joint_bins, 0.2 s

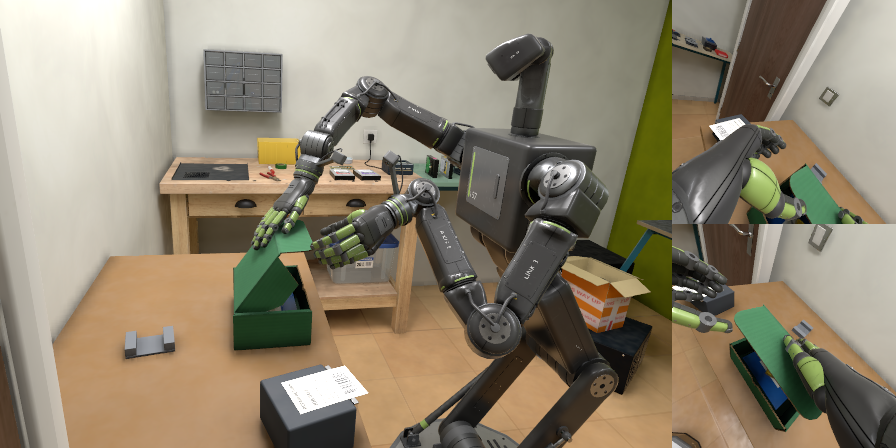R joints 118 18 -126 87 113 -37 36, 539 -3 171, -22 12 -97, 88 46 -14, 29, tips 56 104 74, 27 144 96, 4 153 102, -18 145 97, -40 123 85. L joints 36 21 -41 131 -20 -106 123, 518 151 231, 85 -31 -43, -34 -94 1, 76, tips 15 -1 125, 21 -92 125, 4 -92 125, -12 -93 122, -28 -94 108. Torso joints 446. Base. Camera 680 984 547, -21 -93 -32, -98 20 5

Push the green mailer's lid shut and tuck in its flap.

128 128 128 128 128 128 128 75 128 128 128 128 127 129 128 128 128 128 128 128 128 128 128 132 127 128 110 132 142 133 202 128 128 128 128 128 128 128 128 128 128 128 128 128 128 128 127 128 128 128
